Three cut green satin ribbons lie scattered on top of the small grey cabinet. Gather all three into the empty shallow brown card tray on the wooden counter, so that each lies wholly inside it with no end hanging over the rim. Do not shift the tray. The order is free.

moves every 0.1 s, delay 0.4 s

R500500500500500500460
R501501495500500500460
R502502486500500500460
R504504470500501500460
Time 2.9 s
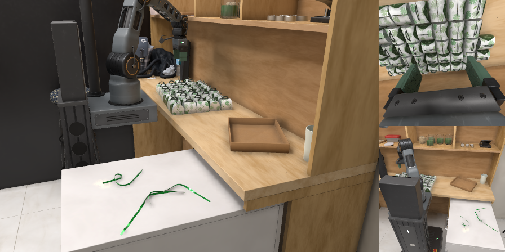C520 R486563686500600500464500593094e444481619

R507505454500502500460
R508507443500502500460
R508508438500502500465
R509509436500502500500
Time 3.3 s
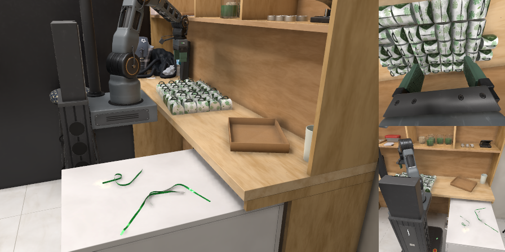C520 R487563682500600500464500593079e443481618

R509509435499502500500
R509509435499502500500
R509508437499502500500
R509508436499502500500
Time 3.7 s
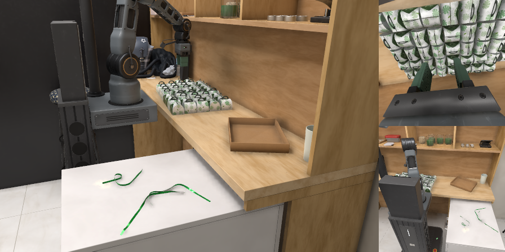C520 R491566657500600501467499594043e438477606

R509509436499502500500
R509509435499502500500
R510509435499502500500
R509509436
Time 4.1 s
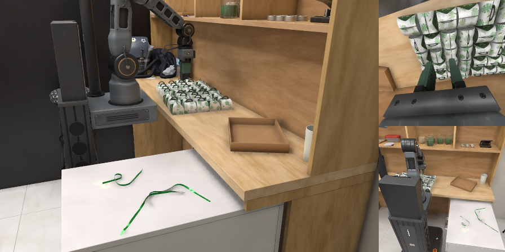C520 R495570630500600501470499595030e431476597

R508509435499502500500
R505510435
R502511435499502500500
R497513435499502500500
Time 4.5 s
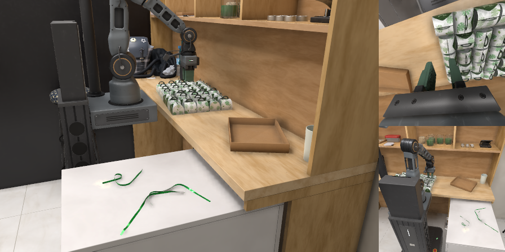C520 R499574602500600501473499596030e430476595

R492514436499502500500
R486515437499502500500
R482516439499503500500
R477518441
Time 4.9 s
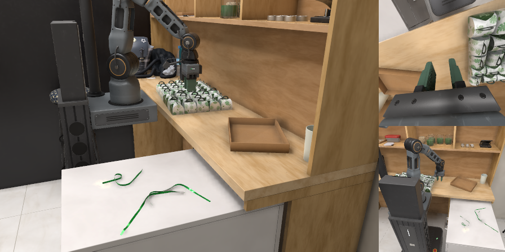C520 R501579575500600501475499597030e436476593

R472519443499502500500
R468519445499502500500
R465520447499503500500
R463520449
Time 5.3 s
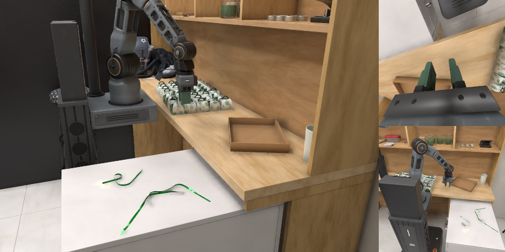C520 R495585549500600501479499598030e443478585

R461521450499502501500
R461521450499502501500
R462520451499502500500
R461521450499502500500
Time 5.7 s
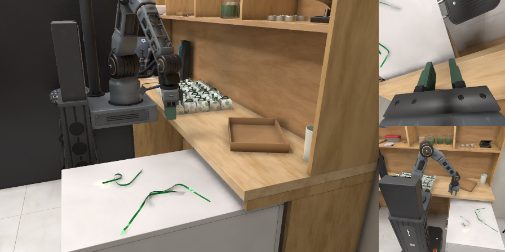C520 R481594526500600501482499598030e446481573

R461521451499503500500
R462523452
R464526452499502501500
R471531457
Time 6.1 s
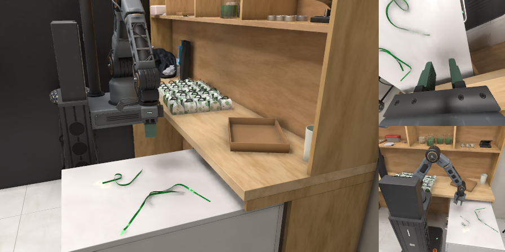C520 R465602505500600501485499599030e444487557

R479536464
R488534475
R494527484500501500500
R498516491
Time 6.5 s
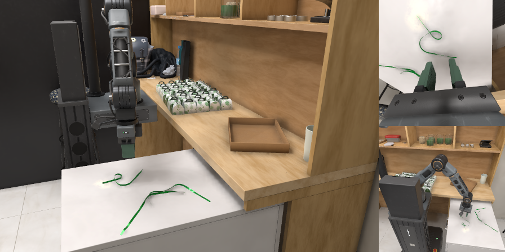C520 R449613484500600500489500599030e438498541

hold
R500501499
hold
hold
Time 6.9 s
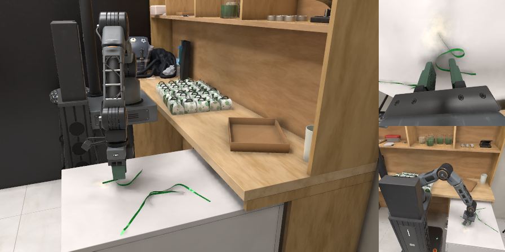C520 R445626475500600501489499599030e436511530

R501501500
R501502499
R501504497
R501504496499500500500
R501503496
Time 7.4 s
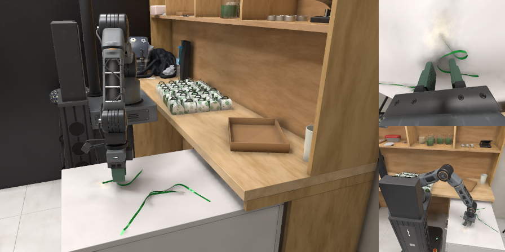C520 R445626474500600500489500599030e436512529

R501503497
R501503497
R502504497
R501504498
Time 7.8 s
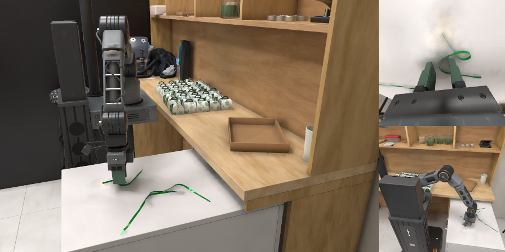C520 R445628473500600500489500599030e436514528

R501505499
R500505500
R500506500
R500506500
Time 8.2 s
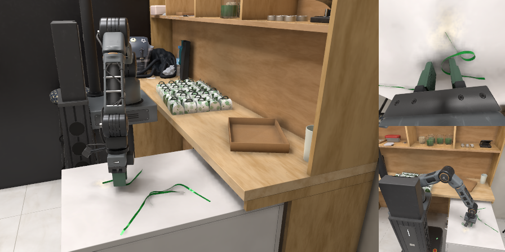C520 R446629472500600500489500599030e437515527

R500505500
R500500500
hold
hold
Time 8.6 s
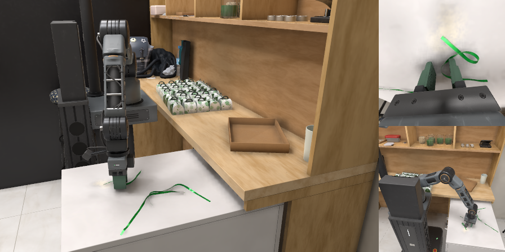C520 R446632472500600500489500599030e437517526

hold
hold
hold
R500501501
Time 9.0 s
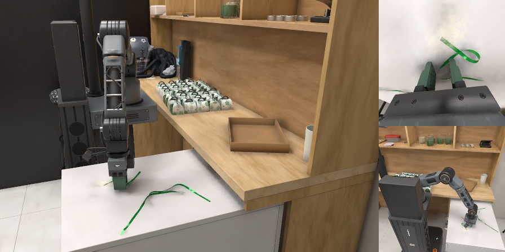C520 R446632472500600500489500599030e437518526

R500502501500500500470
R500503500
hold
hold
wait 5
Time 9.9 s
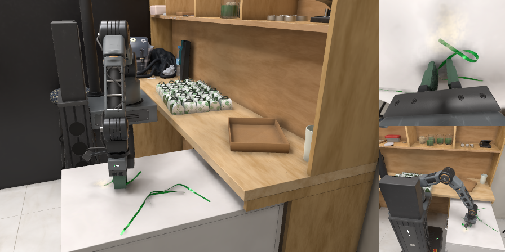C520 R446632472500600500489500599016e437518526

hold
hold
R500496501
R500487501
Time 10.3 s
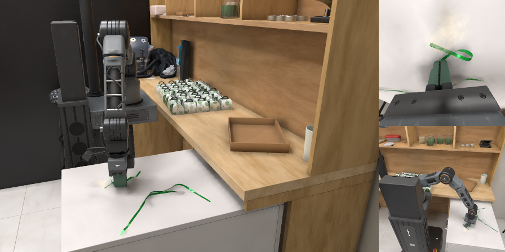C520 R446632471500600500489500599001e437518526

R501474501
R502464503
R504454505
R506450507
R507449509
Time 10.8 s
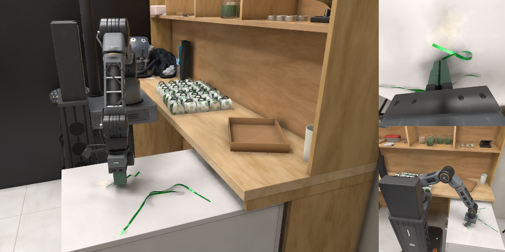C520 R446628472500600500489500599001e437516527

R508453509
R506466507
R504479505
R501491502
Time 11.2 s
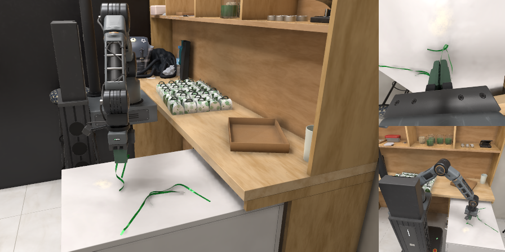C520 R448608474500600499489501599001e437504535

hold
R500500500
hold
hold
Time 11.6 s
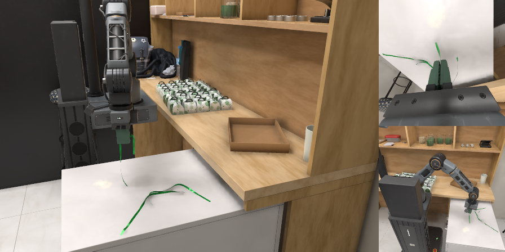C520 R450595477500600499489500599001e437495544

hold
hold
hold
hold
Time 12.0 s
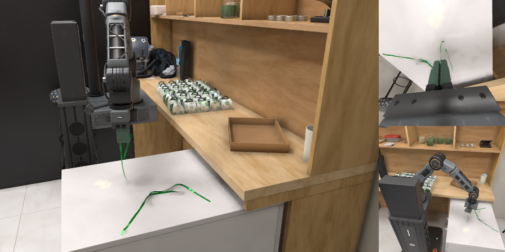C520 R450595477500600500489500599001e437495544

hold
hold
hold
hold
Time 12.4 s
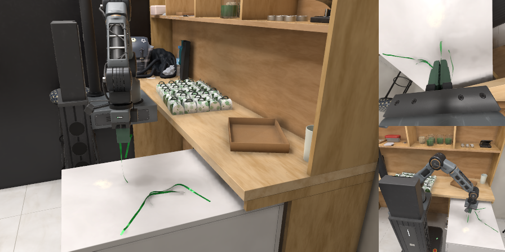C520 R450595477500600500489500599001e437495544

R509493503500498499500
R519486506500495498500
R528479508500493498500
R533476510500493497500
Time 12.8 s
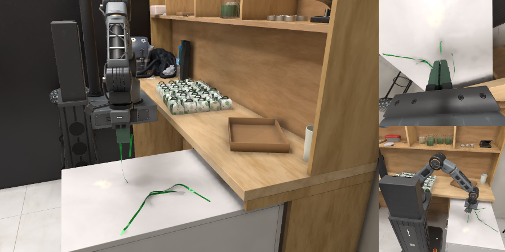C520 R450595477500600500489500599001e437495544

R540472511500491496500
R546470514500490496500
R550471515500489495500
R553472516500488495500
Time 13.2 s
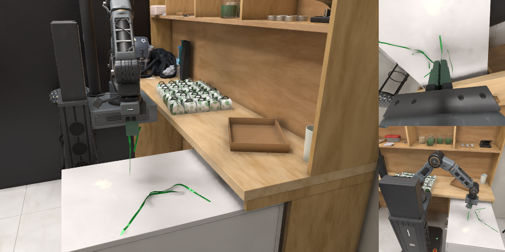C520 R459589480503600500482501598001e439492548

R555475517500487495500
R556479517499487494500
R557483517499487494500
R557486517499487494500
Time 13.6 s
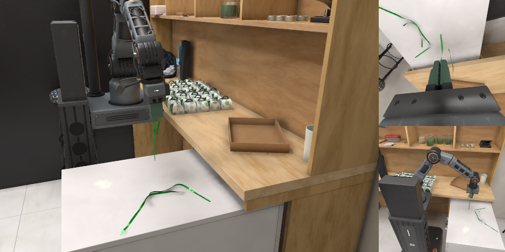C520 R479576486509600500467503594001e443489555

R559491518499487494500
R560493518498487494500
R560495518497487493500
R560497518497487493500
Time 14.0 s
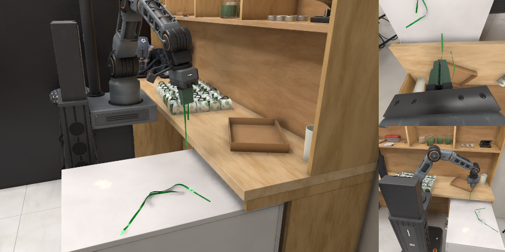C520 R503567494517599502450507586001e450488559

R560498518497487494500
R560500517497487494500
R557506518497487494500
R552512518497489494500
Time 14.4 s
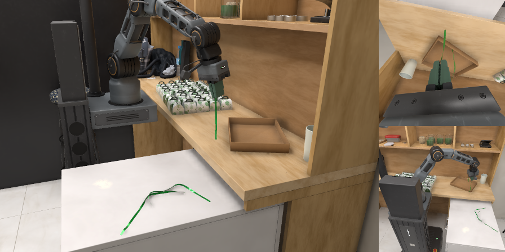C520 R529564502525597502435515575001e459491560

R543521516497491495500
R534530516497493496500
R523538517498495497500
R514543520499497497500
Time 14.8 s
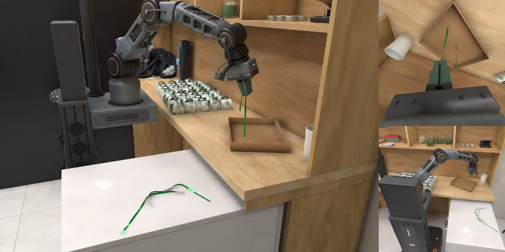C520 R553565511532595504423523560001e471499559

R506545523
R503543527
R501538529
R500533530
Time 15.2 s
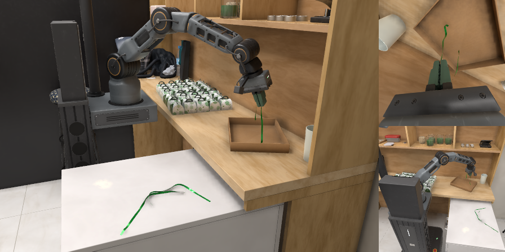C520 R566579519536593504419529552001e479507560

R500527528
R500523525500500500529
R501519520
R501515515
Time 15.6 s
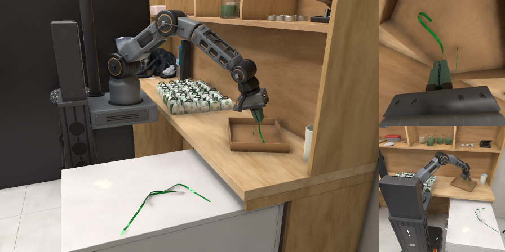C520 R568597530537593504420530551001e483509563

R500509509
hold
hold
hold
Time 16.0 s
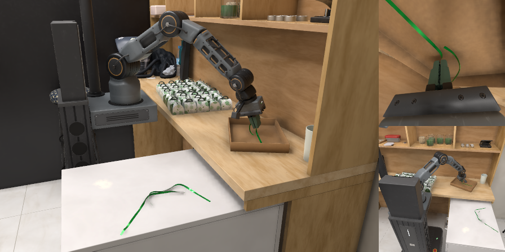C520 R568606540537593504420530551001e486510567

hold
hold
hold
R499492499
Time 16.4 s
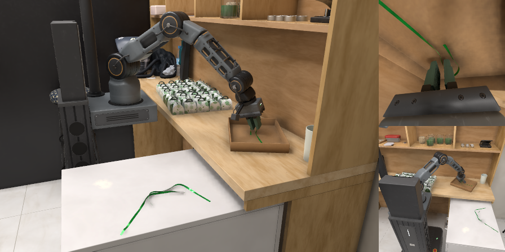C520 R568607542537593504420530551017e487511567

R498482498
R495467495
R490456491500499501500
R478458481499498503500
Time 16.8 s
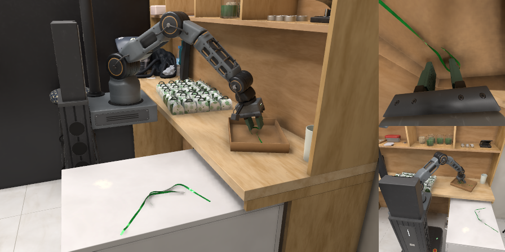C520 R568607542537593504420530551030e487511567

R467468470498497505500
R459484462498497506500
R456496460498497507500
R454501458498496508500
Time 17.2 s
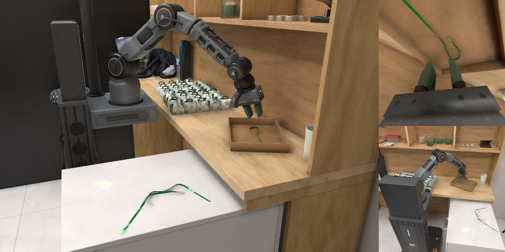C520 R564592538536593504419529550030e481504568

R453502458499496508500
R454502459499496507500
R454503459498496507500
R455507459498496507500
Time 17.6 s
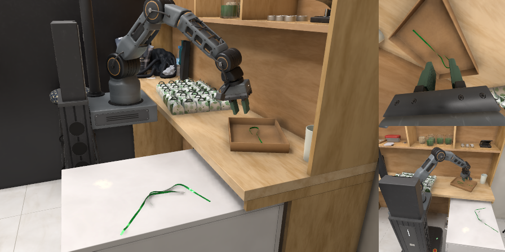C520 R547586522528596503414523546030e473498564

R455513459498496507500
R456520460499496507500
R459525462499496507500
R462532465499496507500
